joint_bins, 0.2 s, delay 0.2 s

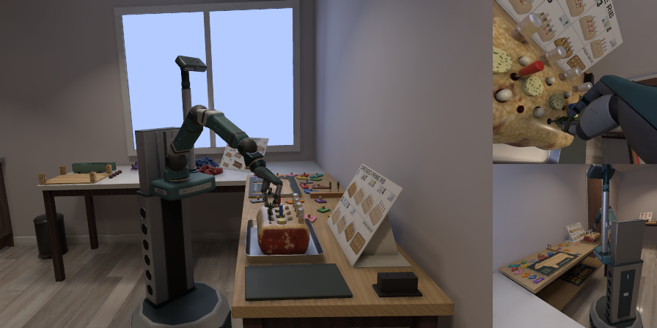R joints 5 40 76 23 -34, 768 -70 169, 13 -35 -93, 93 36 0, 2, tips 16 34 125, 16 58 126, 6 44 64. Torso joints 605. Base. Camera 1600 -1006 559, -70 69 -19, 71 71 -3

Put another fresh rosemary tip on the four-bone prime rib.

128 128 128 128 128 21 128 124 128 128 132 128 128 128 128 128 128 128 128
